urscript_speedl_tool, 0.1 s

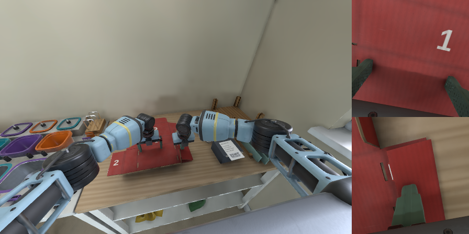R 36 557 437, -3 99 14, 98 0 21, 0. L -149 576 445, 0 100 0, 98 0 21, 109. Base. Camera 1450, 0 61 79, 100 0 0

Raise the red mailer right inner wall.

speedl(in_tool([0.026, 0.081, -0.163, 0.00, 0.10, 0.00]), a=5) # right
rq_move(255) # right
speedl(in_tool([0.000, 0.000, 0.000, 0.00, 0.00, 0.00]), a=5) # left
rq_move(0) # left
set_base([0.000, 0.000, 0.00])
